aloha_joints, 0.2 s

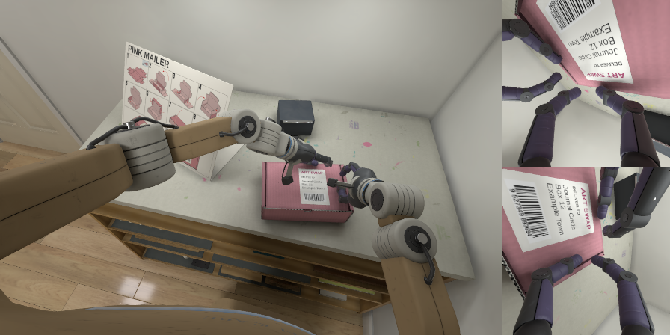R joints 11 -8 -14 90 2 -60 8, 516 -114 91, 65 22 -73, 75 -4 66, 14, tips 0 -15 145, 0 16 147. L joints 58 0 -70 42 -33 -7 5, 551 -50 100, 40 -63 -66, 30 78 -55, 22, tips 0 23 148, 0 -16 147. Torso joints 592. Base. Head 16 53. Camera 84 21 653, 58 16 -80, 27 -96 0
[1.005, 0.002, -1.220, 0.738, -0.572, -0.115, 0.093, 0.18, 0.000, 0.023, 0.148, 0.000, -0.016, 0.147, 0.199, -0.140, -0.246, 1.579, 0.038, -1.044, 0.145, 0.11, 0.000, -0.015, 0.145, 0.000, 0.016, 0.147, 0.592, 0.000, 0.000, 0.000, 0.278, 0.927]

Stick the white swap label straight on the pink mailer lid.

[1.012, 0.030, -1.204, 0.810, -0.601, -0.159, 0.122, 0.24, 0.000, 0.031, 0.149, 0.000, -0.016, 0.147, 0.201, -0.139, -0.244, 1.551, 0.038, -1.025, 0.145, 0.26, 0.000, -0.034, 0.150, 0.000, 0.016, 0.147, 0.591, 0.000, 0.000, 0.000, 0.276, 0.926]
